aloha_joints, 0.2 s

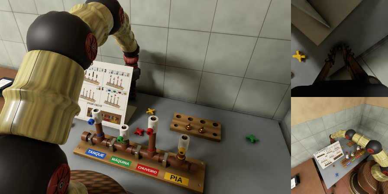R joints 10 55 22 51 0 52 51, 787 -135 29, -1 0 -100, 87 49 0, 23. Torso joints 264. Base. Camera -118 -166 638, 82 -4 -57, -4 -100 2
[0.178, 0.963, 0.385, 0.882, 0.000, 0.911, 0.886, 0.17, 0.264, 0.000, 0.000, 0.000]

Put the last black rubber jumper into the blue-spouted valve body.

[0.178, 0.963, 0.385, 0.882, 0.000, 0.910, 0.886, 0.00, 0.264, 0.000, 0.000, 0.000]
